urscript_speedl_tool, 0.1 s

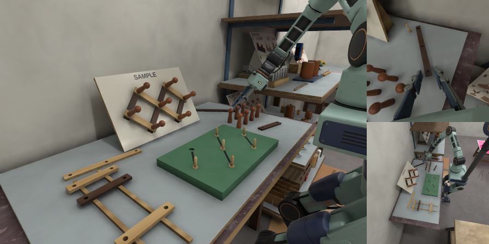R 272 306 1038, -56 82 4, 6 -1 100, 36. Base. Camera 1073, 0 36 93, 100 0 0

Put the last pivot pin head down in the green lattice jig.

speedl(in_tool([0.150, -0.029, -0.008, -0.24, -0.40, 0.38]), a=5)
rq_move(188)
set_base([0.000, 0.000, 0.00])
